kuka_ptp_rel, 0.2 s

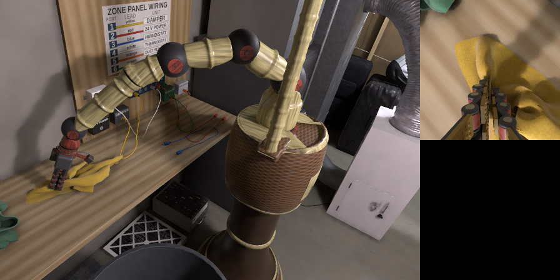R joints -46 62 30 41 0 25 1, 628 616 894, 26 26 -93, 71 -70 0, 3. Torso joints 424. Base. Camera -228 1006 1738, 39 -72 -58, -83 -55 12

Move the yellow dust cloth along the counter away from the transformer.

PTP_REL {A1 -0.86, A2 3.82, A3 -2.97, A4 -3.74, A5 -4.28, A6 3.12, A7 9.70}
GRIP(5.8)
